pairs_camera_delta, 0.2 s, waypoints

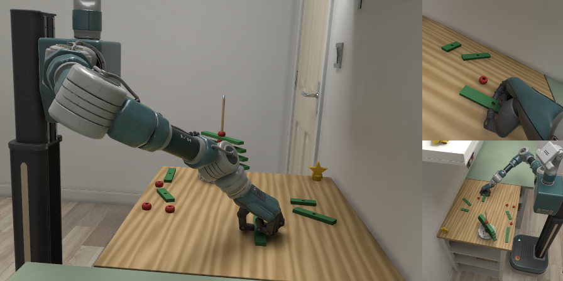R 113 216 1001, -3 89 46, 100 7 -6, 11, tips 17 28 106, 18 63 108, 6 44 73, -10 40 65, -22 39 59. Base. Camera 409, 5 -98 -21

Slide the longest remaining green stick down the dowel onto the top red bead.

position x=+1 y=-14 z=-1 grip=-11 thumb thumb_x=+0 thumb_y=+5 thumb_z=-2 index index_x=+1 index_y=-7 index_z=-3 middle middle_x=+0 middle_y=+0 middle_z=-2 ring ring_x=+0 ring_y=+0 ring_z=-2 little little_x=+1 little_y=+0 little_z=-2 | base forward=+0 left=+0 turn_left=+0.0
